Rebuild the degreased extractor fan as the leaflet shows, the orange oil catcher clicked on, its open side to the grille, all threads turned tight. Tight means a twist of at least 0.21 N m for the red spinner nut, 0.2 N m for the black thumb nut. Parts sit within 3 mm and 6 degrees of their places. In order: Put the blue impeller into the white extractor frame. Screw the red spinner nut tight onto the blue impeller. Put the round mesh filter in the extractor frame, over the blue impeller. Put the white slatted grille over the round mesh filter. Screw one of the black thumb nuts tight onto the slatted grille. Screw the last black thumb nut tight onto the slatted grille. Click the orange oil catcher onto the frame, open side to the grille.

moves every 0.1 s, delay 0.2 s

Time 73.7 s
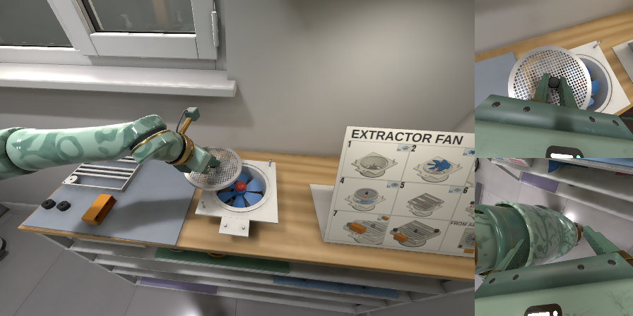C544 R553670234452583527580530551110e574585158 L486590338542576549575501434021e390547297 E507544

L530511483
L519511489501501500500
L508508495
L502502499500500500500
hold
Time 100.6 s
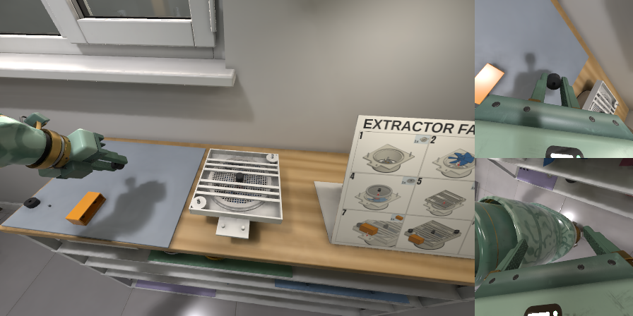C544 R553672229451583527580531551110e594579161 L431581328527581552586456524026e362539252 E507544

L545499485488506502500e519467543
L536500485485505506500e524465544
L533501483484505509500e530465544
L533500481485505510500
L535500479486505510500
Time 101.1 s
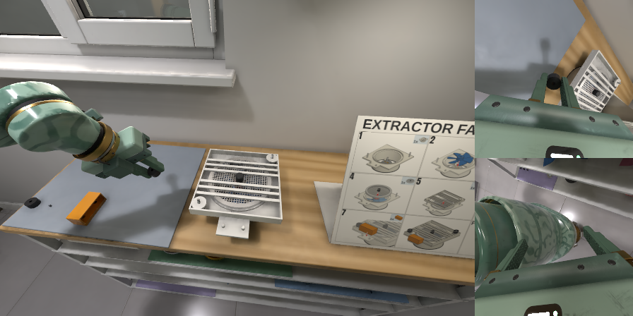C544 R553673229451583527580531551110e594579162 L454581320525593528592468524026e374521275 E507544

L536501477487505511500
L536501474488505512500
L535501473490504511500
L528501478493504508500
L520502484496503506500e532492514
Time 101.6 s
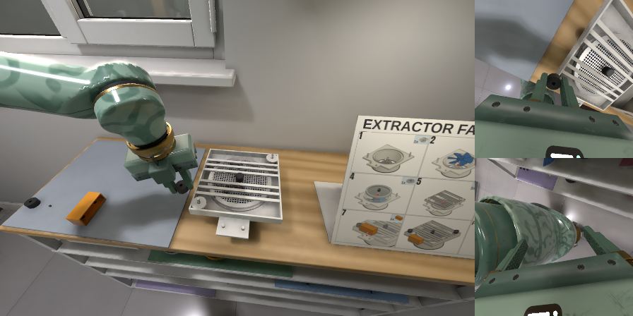C544 R552673229451583526580531551110e594579162 L472581307505600504598494520026e400508296 E507544

L510502492e517494506
hold
hold
hold
L500499500
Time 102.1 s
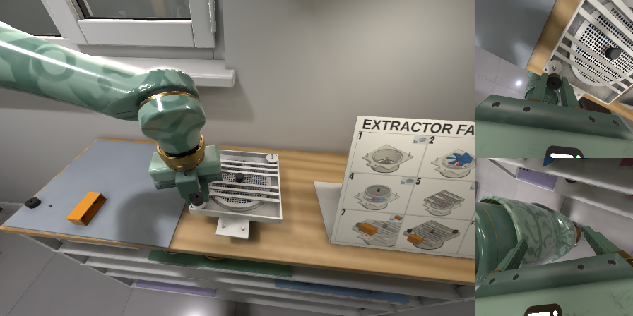C544 R553673229451583527580531551110e594579162 L478582302500600500599500517026e409506299 E507544

hold
hold
L499499500
hold
L500499500
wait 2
L499503504
L498507508
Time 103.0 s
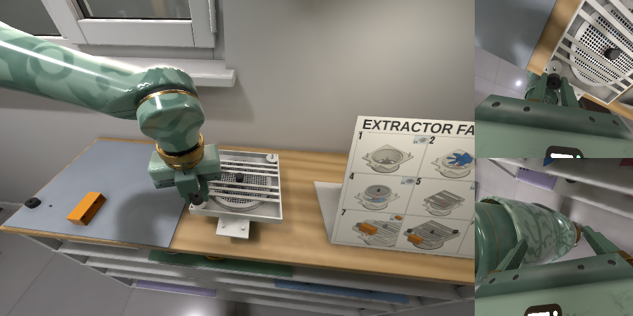C544 R553673229451583527580531551110e594579162 L478582303500600501599500517026e408506299 E507544

L498510508
L498512505
L499513502
L500511500
L500506499
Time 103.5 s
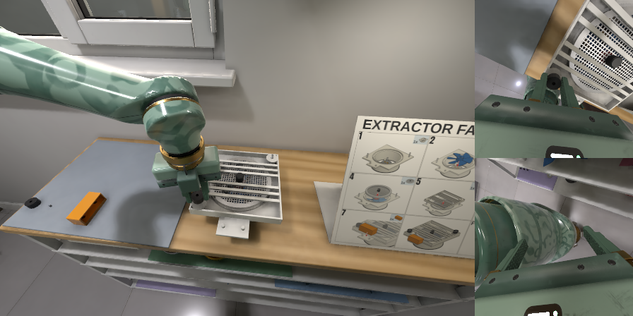C544 R553673229451583526580531551110e594579162 L477586306500600500599500517026e408509300 E507544

L500502500
hold
hold
L500502500500522501500
L500502500500544501500
L500502500500552501500
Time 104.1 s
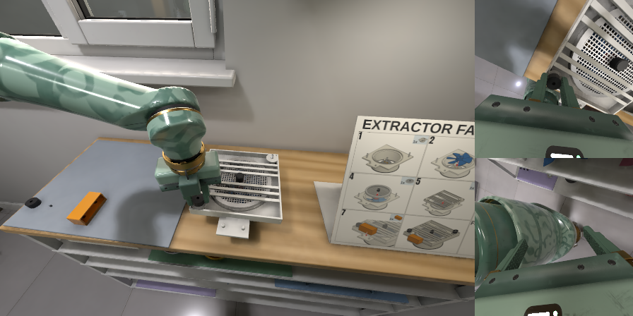C544 R553673229451583527580531551110e594579162 L477589306500600500599500513026e409510301 E507544

L500502500500553502500
L500502500500553502500e505493499
L500502500500552502500
L500502500500553502500
L500502500501553502500
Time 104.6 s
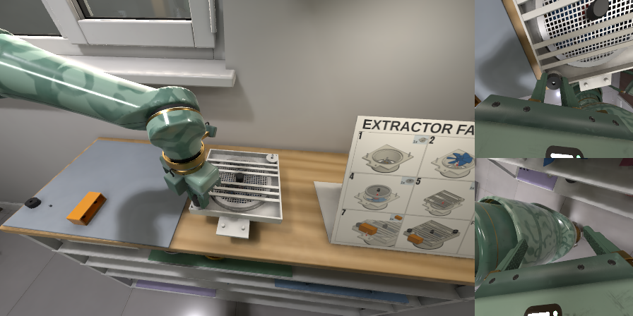C544 R553672229451583527580531551110e594579162 L477589306501600500567499425026e409507301 E507544

L500501500501553502500
L499501500501553502500
L499501500501553501500e503494498
L499501500501553501500
L499501501501552502500
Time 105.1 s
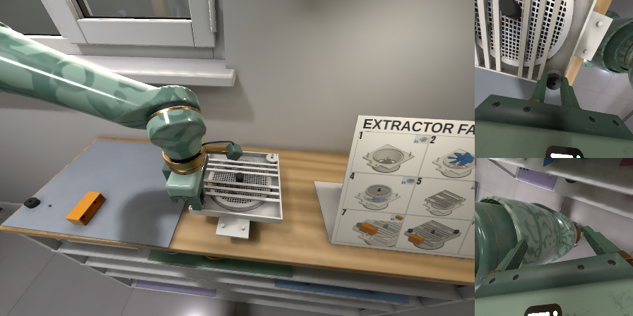C544 R552672229451583527580531551110e594579162 L477589305500600499474500404026e410505300 E507544

L499501501501552502500
L499501501501553501500
L499501501500553501500
L500501501500552502500
L500501501501553502500e504494499
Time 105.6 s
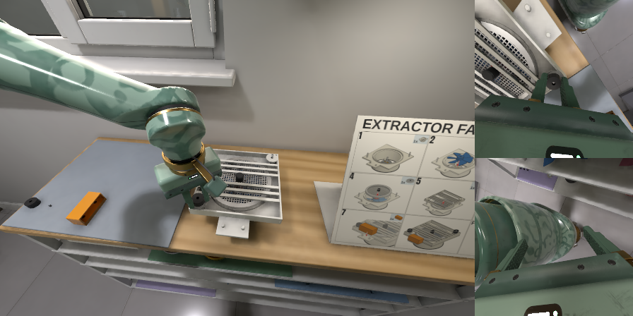C544 R553672229451583527580531551110e594579162 L477589305500600500405500469026e410504300 E507544

L500501501501552501500
L500501501501552501500
L500501501501553502500
L500501501501549502500
L500501501501530501500
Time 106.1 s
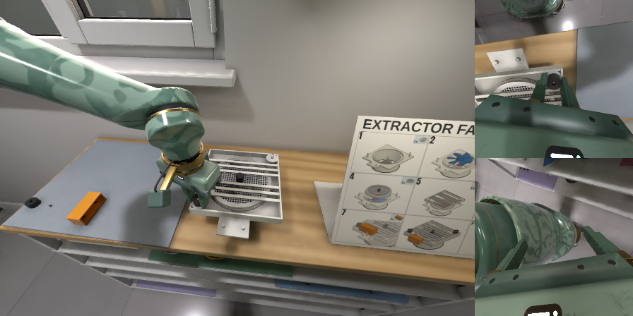C544 R553673229451583527580531551110e594579162 L477589305501600500422501563026e411503299 E507544

L500501501501512501500
hold
hold
L500501501501500501510
hold
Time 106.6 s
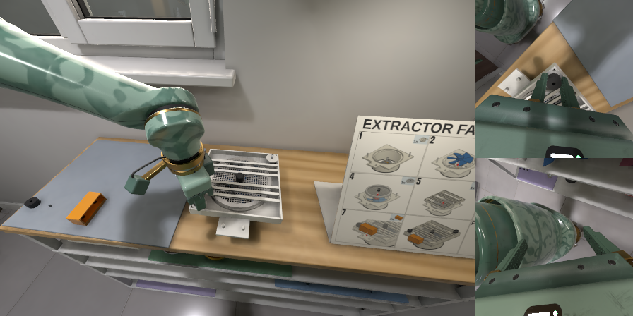C544 R553673229451583527580531551110e594579162 L477589305501600499450501587026e411503299 E507544

hold
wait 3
L500500500501496501500
L500499499500478500500
L500499500500459499500e501500500
L500499500500451499500
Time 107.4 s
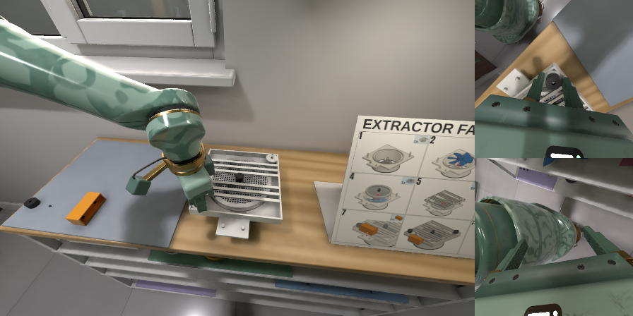C544 R553673229451583527580531551110e594579162 L477589305500600500448500586036e412503299 E507544

L500499500500449499500
L500500500500448499500
L500500499500448499500e500500500
L500499499500449499500
L500499499500449499500
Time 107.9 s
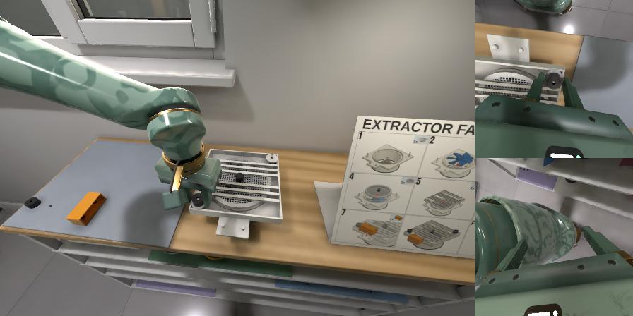C544 R553673229451583526580531551110e594579162 L477589306500600500400500504036e411504299 E507544

L499500500500448499500
L500500500501448499500
L500499500501449499500
L500499499500449499500e499501500
L500500499500449499500
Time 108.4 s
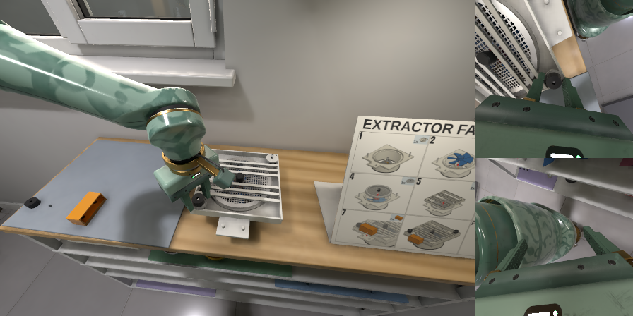C544 R553673229451583527580531551110e594579162 L477589305500600500441500419036e410505300 E507544

L500500500500448499500
L500500500500449499500
L500500499500449499500
L500499499500449499500e499501500
L500499500501449499500
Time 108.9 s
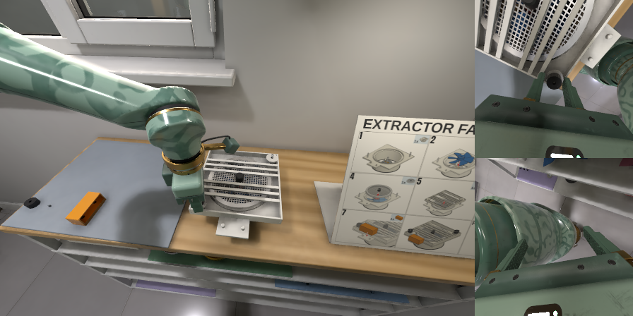C544 R553672229451583527580531551110e594579162 L477589305500600500534500406036e409507300 E507544

L500500500501449499500
L500500500500448499500
L500499500500448499500
L500500499500448499500e499503501
L500500499500449499500
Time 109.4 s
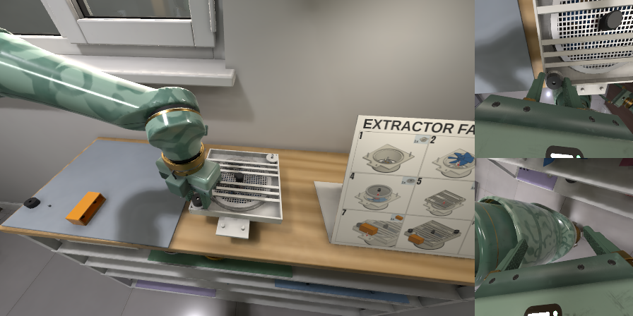C544 R553672229451583527580531551110e594579162 L477589305500600500597500477036e409509301 E507544

L500499499500449499500
L500500500500449499500
L500500500500449499500e500503501
L499499500500448499500
L499499499500453499500
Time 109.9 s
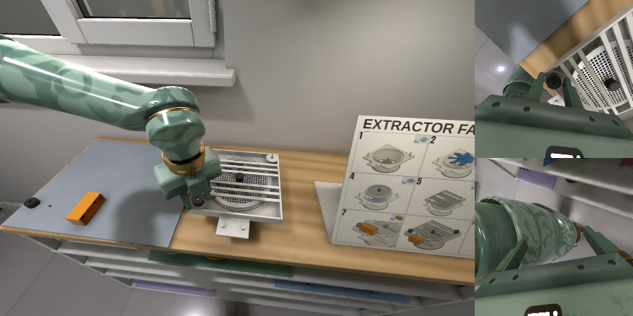C544 R553672229451583526580531551110e594579162 L477589305500600500573500568036e408511301 E507544

L500500499500470500500
hold
hold
L500500500500500500464
hold
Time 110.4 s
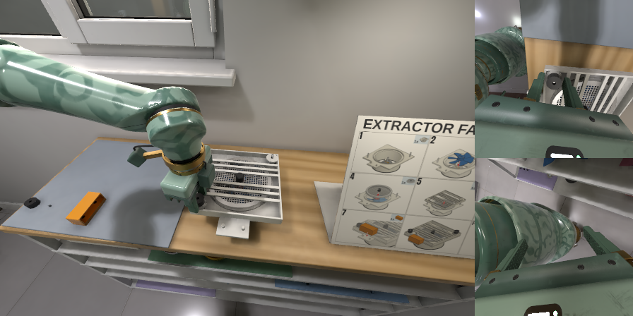C544 R552672229451583527580531551110e594579162 L477589305499600500526500597036e408513302 E507544

hold
hold
hold
hold
hold
hold
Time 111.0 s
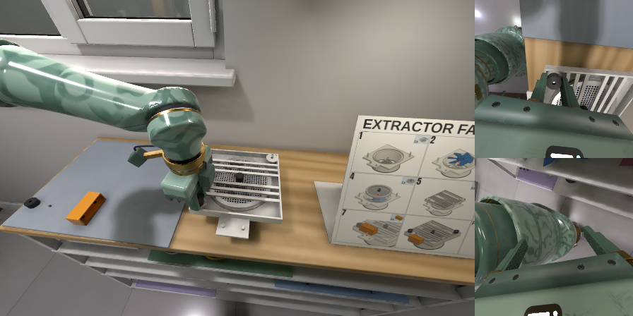C544 R553672229451583527580531551110e594579162 L477589305499600500526500597026e408513302 E507544

L500499499500504500500
L500499499500522500500
L500499500500541500500
L500499500500549501500
L500499500500551501500e503492498
L500499500500552501500
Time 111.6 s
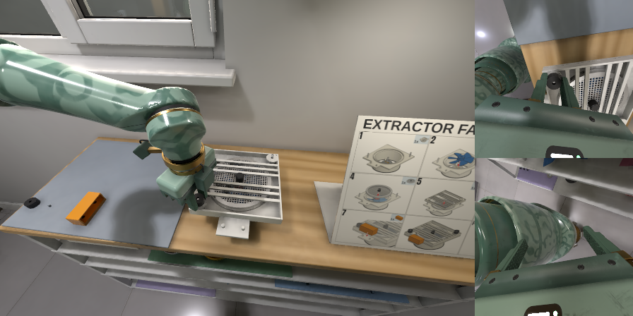C544 R553672229451583527580531551110e594579162 L477589305500600500563500578026e408512302 E507544

L500499500500552502500
L499499500500552502500
L499499500500551501500
L499499500500551501500
L499499500501552502500e506491498
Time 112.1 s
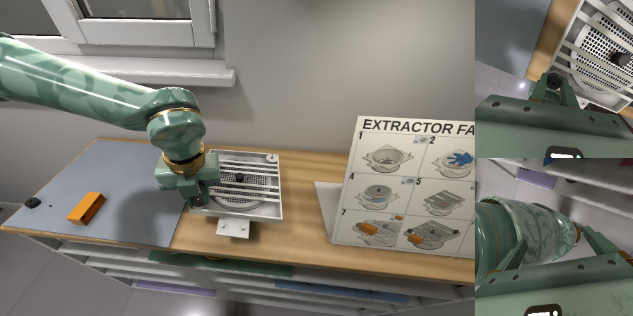C544 R553673229451583527580531551110e594579162 L477589305500600500600500500026e408510301 E507544

L500499500501552502500
L499499500501551502500
L499499500501552502500
L499499500501551502500
L499499500501552502500
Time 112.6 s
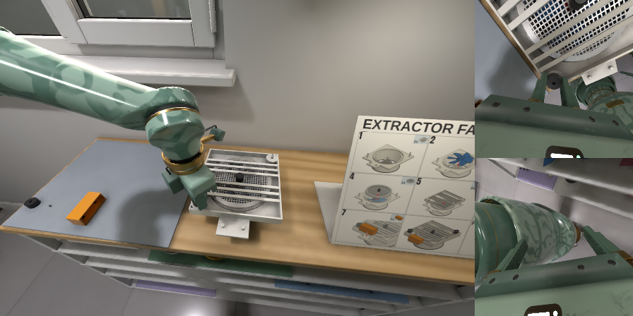C544 R553673229451583527580531551110e594579162 L477589305501600499547499412026e409507300 E507544

L499499500501552502500
L499499500501551502500e504492498
L499499500501551501500
L499499500501552501500
L499499500501551501500
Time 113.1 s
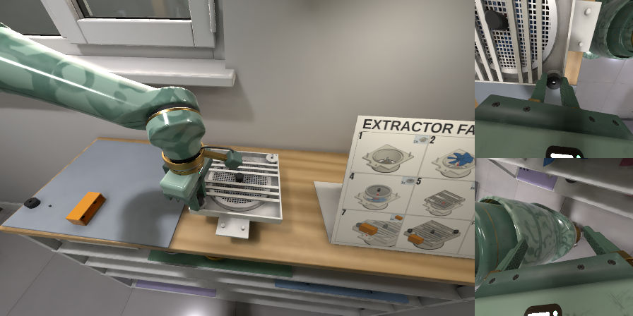C544 R552673229451583527580531551110e594579162 L477589305500600499453499412026e410505300 E507544

L499499500501552501500
L499499500501552501500
L499499500501552502500e504495499
L499499500501551502500
L499499500501551502500
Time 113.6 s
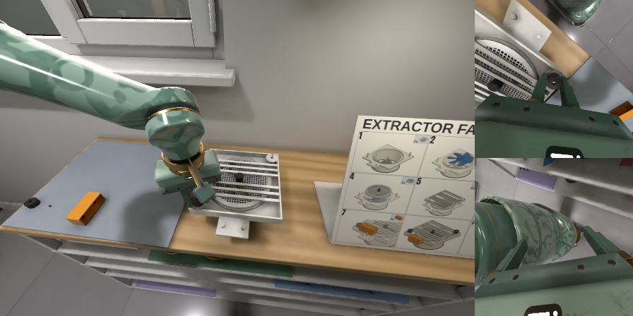C544 R552672229451583527580531551110e594579162 L477589305501600499402501481026e410504299 E507544

L499499500500551502500
L499499500500551502500e504493498
L499499500501548502500
L499499500501530502500
hold
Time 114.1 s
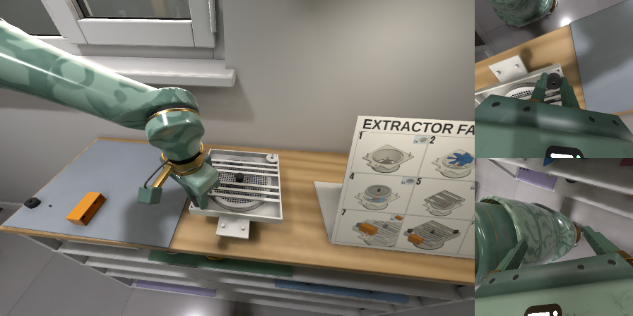C544 R552673229451583527580531551110e594579162 L477589305501600499436501577026e411502299 E507544

L500499500501502501500
hold
hold
L499499500501500501510
hold
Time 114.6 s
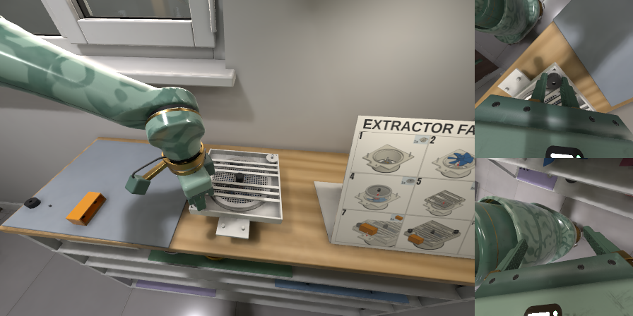C544 R553673229451583527580531551110e594579162 L477589305501600499451501587026e412502299 E507544

hold
hold
L500500500500496500500
L500500500500478500500
L500500499500459500500
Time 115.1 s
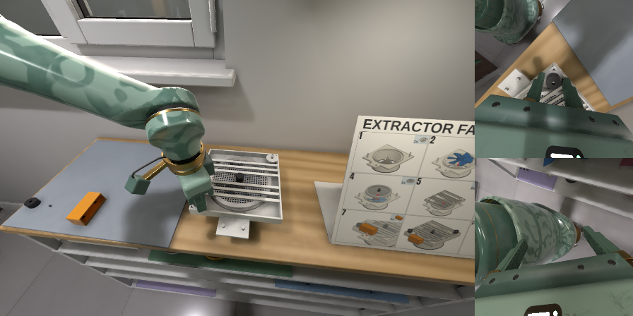C544 R553673229451583526580531551110e594579162 L477589305500600500450500587036e412502299 E507544

L500500499500450499500
L500499500501449499500
L500499500501448499500e500500500
L500500499500449499500
L500500500500449499500
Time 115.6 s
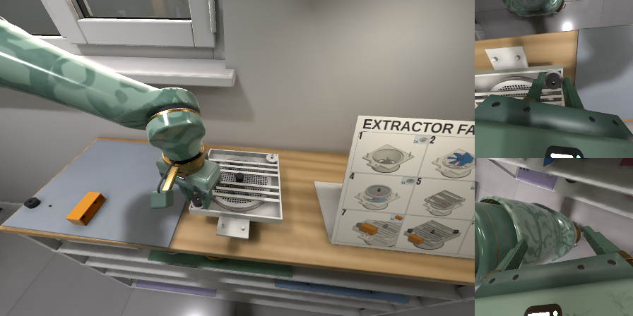C544 R553673229451583527580531551110e594579162 L477589305500600500403499523036e412503299 E507544

L500499500500448499500
L500499500500449498500e499502500
L500500500500449499500
L500500499500449499500
L500500499501449499500
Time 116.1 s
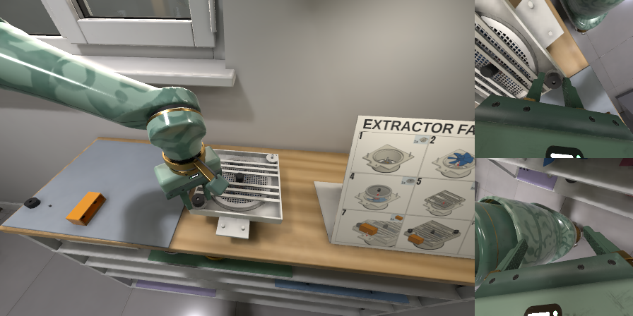C544 R553673229451583526580531551110e594579162 L477589305500600500420500439036e411504299 E507544

L499500500501448499500
L500499500500448499500e500500500
L500499500500448499500
L500500499500449499500
L500500499500449499500
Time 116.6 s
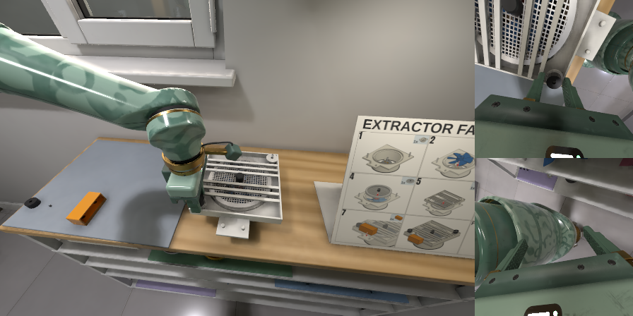C544 R553673229451583527580531551110e594579162 L477589306500600500516500401036e410506300 E507544

L500500500500448499500
L500500500501448499500
L500499499501449499500
L500499499500450499500e501503501
L500500500500448499500
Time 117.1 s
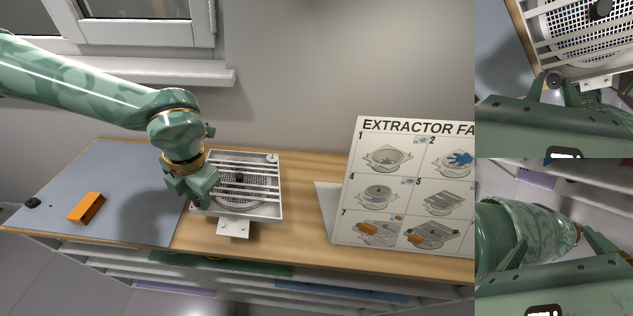C544 R553673229451583527580531551110e594579162 L477589305500600500591500458036e409509301 E507544

L500500500500449499500
L500500500500449499500e499504501
L500500500500448499500
L500499499500448499500
L500499499500449499500
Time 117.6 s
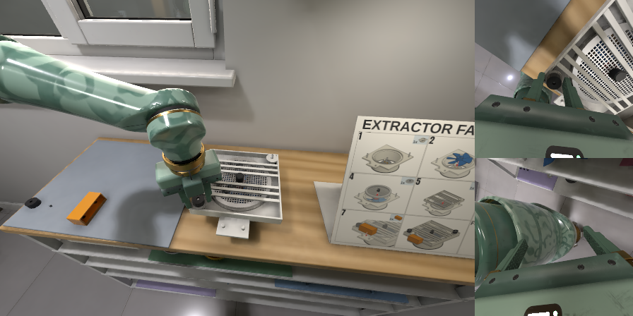C544 R553672229451583526580531551110e594579162 L477589305500600500585500552036e408511301 E507544

L500500499500452499500e500503501
L500500500500471500500
L500500500500489500500
hold
L499499500500501500464
